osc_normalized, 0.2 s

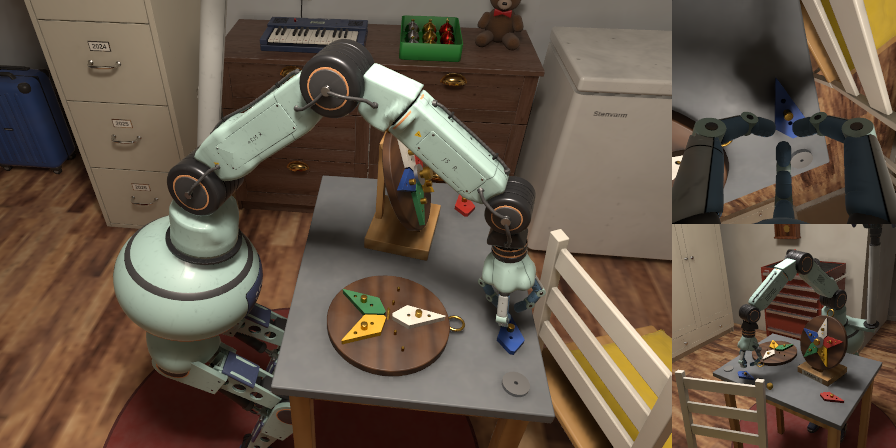R 568 -170 57, 18 -5 -98, 62 -77 15, 22, tips 0 -19 132, 16 9 133, -17 9 133. Base. Camera 289 -855 828, -6 77 -64, 100 7 0

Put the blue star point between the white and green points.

[0.045, -0.022, -0.102, 0.047, 0.178, 0.000, 0.68, 0.000, 0.000, 0.000, 0.000, 0.000, 0.000, 0.000, 0.000, 0.000, 0.000, 0.000, 0.000]
